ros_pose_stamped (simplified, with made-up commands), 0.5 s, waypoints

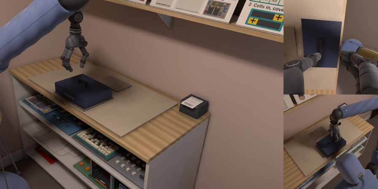R 568 -145 214, -4 0 -100, -98 -21 4, 60, tips 0 -42 177, 15 41 178, -15 40 178. Base. Camera 12 -1432 782, 55 69 -47, 80 -59 7
pose: {position: {x: 0.5681, y: -0.1450, z: 0.2143}, orientation: {x: 0.777, y: -0.629, z: -0.016, w: 0.012}}
gripper: {position: 0.0600}
thumb: {thumb_x: 0.0000, thumb_y: -0.0420, thumb_z: 0.1768}
index: {index_x: 0.0152, index_y: 0.0406, index_z: 0.1784}
middle: {middle_x: -0.0152, middle_y: 0.0404, middle_z: 0.1782}
base: {forward: 0.0000, left: 0.0000, turn_left: 0.000}

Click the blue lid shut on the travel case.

pose: {position: {x: 0.5250, y: -0.1548, z: 0.2467}, orientation: {x: 0.778, y: -0.628, z: -0.018, w: 0.020}}
thumb: {thumb_x: 0.0000, thumb_y: -0.0421, thumb_z: 0.1768}
index: {index_x: 0.0152, index_y: 0.0407, index_z: 0.1783}
middle: {middle_x: -0.0152, middle_y: 0.0405, middle_z: 0.1781}
base: {forward: 0.0001, left: 0.0006, turn_left: 0.000}
